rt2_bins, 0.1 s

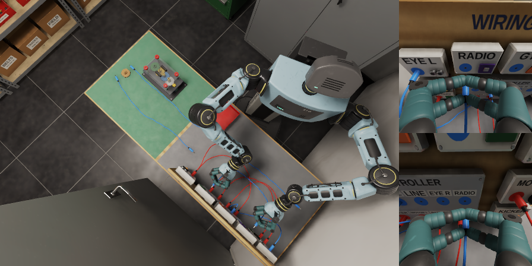R 563 -183 997, 83 -30 -47, -34 -94 0, 0, tips 19 -5 106, 19 4 107, -19 9 109, -19 -9 109. L 648 49 1119, 83 -30 -47, -35 -94 0, 0, tips 19 4 107, 19 -4 107, -19 -8 110, -19 9 110. Base. Camera 518 -284 2213, -14 -6 -99, -39 92 0

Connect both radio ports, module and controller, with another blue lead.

0 128 128 128 128 128 128 255 128 128 128 128 128 128 128 128 128 128 128 128 128 128 128 128 128 128 255 128 128 128 128 128 128 128 128 128 128 128 128 128 128 128
